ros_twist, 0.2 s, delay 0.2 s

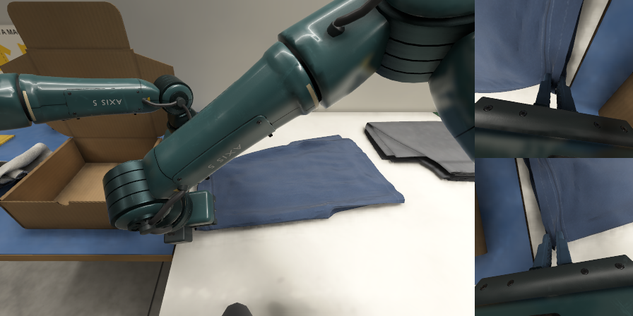R 374 78 828, 47 -15 -87, 3 -98 18, 9. L 532 87 828, 12 -16 -98, -1 99 -17, 11. Base. Head 0 38. Camera 116 0 1186, 79 0 -61, 0 -100 0

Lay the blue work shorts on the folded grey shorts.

right_twist: {linear: {x: 0.000, y: 0.000, z: 0.000}, angular: {x: 0.00, y: 0.00, z: 0.00}}
right_gripper: {position: 0.005}
left_twist: {linear: {x: -0.005, y: 0.002, z: 0.001}, angular: {x: 0.00, y: 0.00, z: 0.00}}
left_gripper: {position: 0.005}
cmd_vel: {linear: {x: 0.000, y: 0.000}, angular: {z: 0.00}}
head: {pan: 0.00, tilt: 0.00}
